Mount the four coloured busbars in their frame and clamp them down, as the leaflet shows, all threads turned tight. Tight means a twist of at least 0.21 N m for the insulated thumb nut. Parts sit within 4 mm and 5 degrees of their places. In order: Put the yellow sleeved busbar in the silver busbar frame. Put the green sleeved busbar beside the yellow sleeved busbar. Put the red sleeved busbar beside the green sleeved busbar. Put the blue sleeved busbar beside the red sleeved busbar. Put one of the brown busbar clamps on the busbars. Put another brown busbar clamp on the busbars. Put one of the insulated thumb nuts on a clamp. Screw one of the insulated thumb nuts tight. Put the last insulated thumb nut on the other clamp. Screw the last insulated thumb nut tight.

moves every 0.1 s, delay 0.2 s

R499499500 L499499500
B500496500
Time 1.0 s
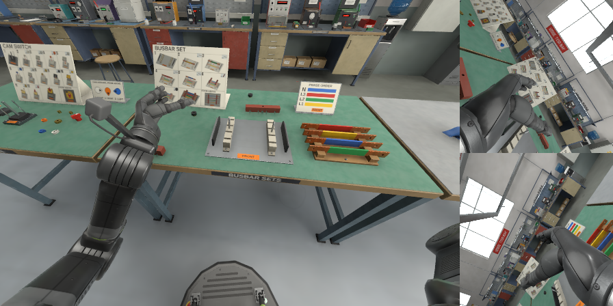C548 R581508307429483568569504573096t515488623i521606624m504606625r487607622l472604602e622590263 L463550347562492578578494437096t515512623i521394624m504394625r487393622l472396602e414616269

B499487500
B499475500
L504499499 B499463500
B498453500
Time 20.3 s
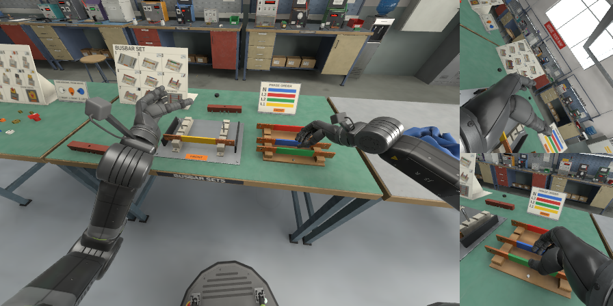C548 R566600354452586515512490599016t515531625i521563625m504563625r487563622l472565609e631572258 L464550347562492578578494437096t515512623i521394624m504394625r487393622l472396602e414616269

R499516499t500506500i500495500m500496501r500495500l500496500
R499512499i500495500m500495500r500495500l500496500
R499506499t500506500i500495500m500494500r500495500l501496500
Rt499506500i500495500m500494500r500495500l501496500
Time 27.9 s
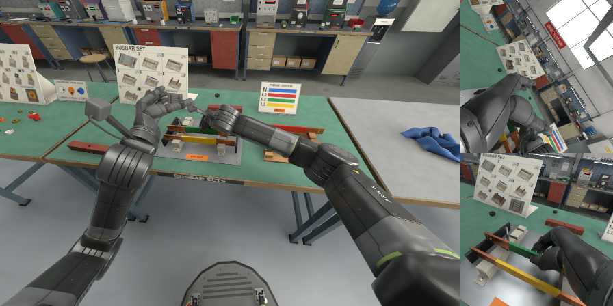C548 R471604378449585515503484599001t516540625i521556626m504555625r487553622l473554608e565579309 L464550347562492578578494437096t515512623i521394624m504394625r487393622l472396602e415616268

R501503499
R501502499
R501501498
hold
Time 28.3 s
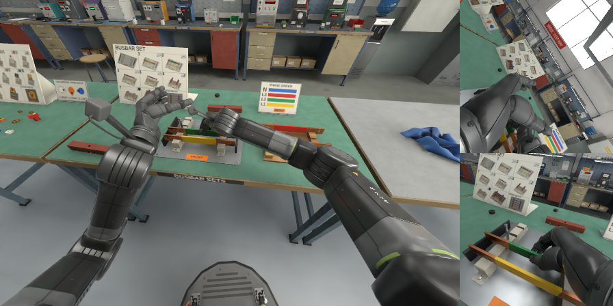C548 R472606378450585515504484599001t516540625i521556626m504555625r487553622l473554608e565580309 L464550347562492578578494437096t515512623i521394624m504394625r487393622l472396602e415616268

hold
R500500499t500517493i499488495m500497499
Rt500507498i500495499m500499500r500499499
Rt500499500i500501500m500501500r500501500
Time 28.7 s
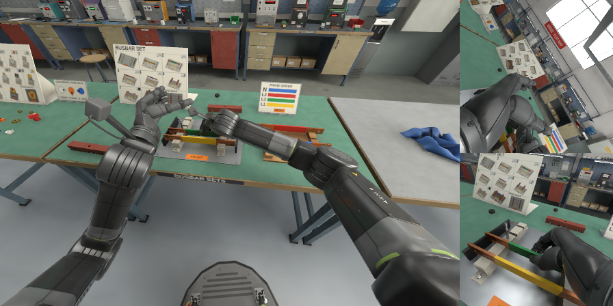C548 R471607378449585516504484599001t516540625i521556626m504555625r487553622l473554608e565580309 L464550347562492578578494437096t515512623i521394624m504394625r487393622l472396602e415616268

Rt500499500i500501500r500502500l500502500
Rt500498500i500502500m500502500r500502500l500503500
Rt500498500i500502500m500503500r500503500l500503500
R501499499t500494500i500505500m500505500r500506500l500506500
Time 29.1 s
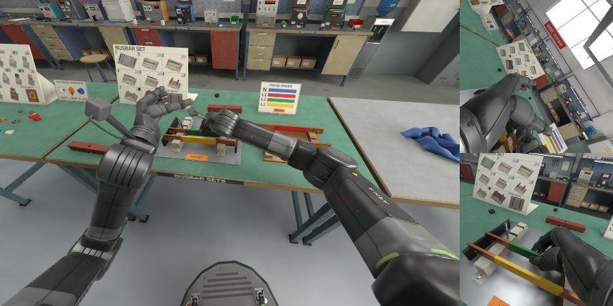C548 R471607378449585516503484599004t516538625i521559626m504556626r487554622l473556608e565580309 L464550347562492578578494437096t515512623i521394624m504394625r487393622l472396602e415616268

Rt499493499i500506499m500506499r500509500l500508500
Ri500503500m500504500l499507501
Ri500501500l499505501
Ri500499500
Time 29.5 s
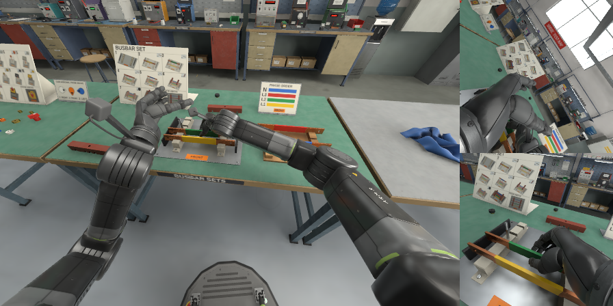C548 R471607378449585515503484599016t515532624i521564626m504562625r487562622l473563609e565580309 L464550347562492578578494437096t515512623i521394624m504394625r487393622l472396602e415616268

Rl500501500
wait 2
R501486499
R501471499
R504458500
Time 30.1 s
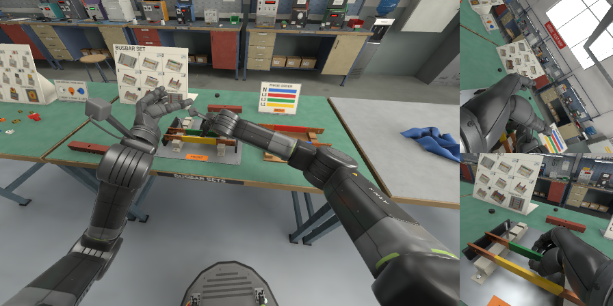C548 R472605378450585515504484599017t515531624i521563626m504563626r487564622l472566609e565579309 L464550347562492578578494437096t515512623i521394624m504394625r487393622l472396602e415616268

R511455500
R527462502499501500500
R543476505
R553488506499501500500
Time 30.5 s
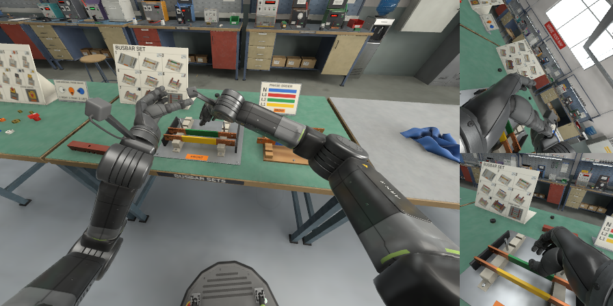C548 R477588379450585516504484599017t515531624i521563626m504563626r487564622l472566609e569570311 L464550347562492578578494437096t515512623i521394624m504394625r487393622l472396602e415616268

R555495506499501500500e539502488
R555499506499502500500
R554499506r500499500
R554498506499501500500
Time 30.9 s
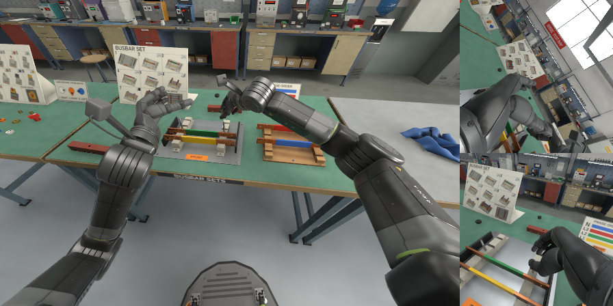C548 R500586382450585516506486599017t515531624i521563626m504563626r487564622l472566609e586570307 L464550347562492578578494437096t515512623i521394624m504394625r487393622l472396602e414616268

R554499506499501500500
R555499506499502500500
R555499506499502500500
R555499506
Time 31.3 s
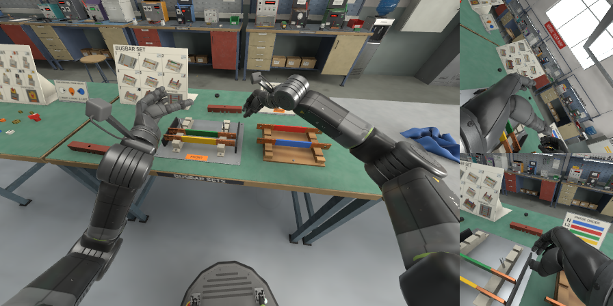C548 R523586385450585516508487599017t515531624i521563626m504563626r487563622l472566609e600569299 L464550347562492578578494437096t515512623i521394624m504394625r487393622l472396602e414616268

R554499506499501499500t500501501i500499500l500499500
R553498505499502499500
R553499506499502500500
R554501506499502500500
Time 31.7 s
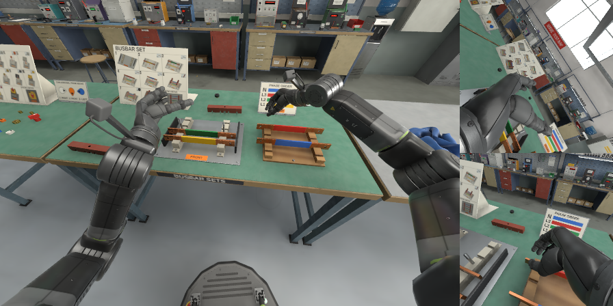C548 R547586387451586515510488599016t515531625i521562626m504563626r487563622l472565609e610567292 L463550347562492578578494437096t515512623i521394624m504394625r487393622l472396602e414616268

R550505505
R539516504
R525526502500501500500
R512526501
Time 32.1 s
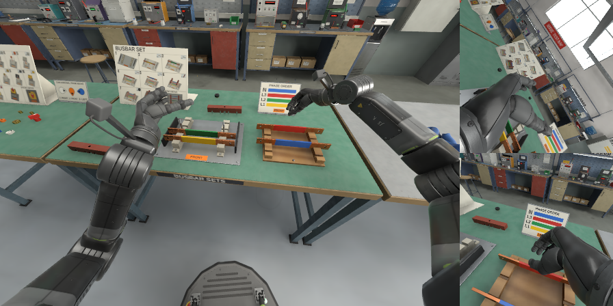C548 R568589390451586515512489599016t515532625i521562626m504563626r487563622l472565609e615567286 L463550347562492578578494437096t515512623i521394624m504394625r487393622l472396602e414616268

R504519500
R499510499
hold
hold
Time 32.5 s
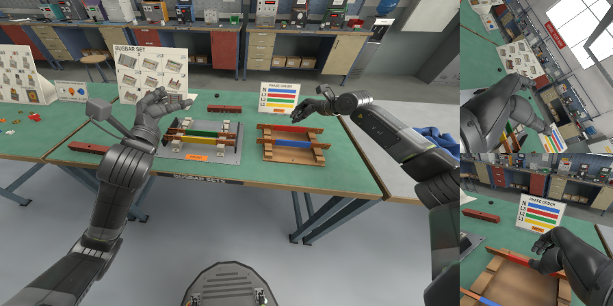C548 R571598390451586516513489599016t515532625i521562626m504563626r487563622l472565609e616571284 L463550347562492578578494437096t515512623i521394624m504394625r487393622l472396602e414616268

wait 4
R498498499
R497498499
hold
hold
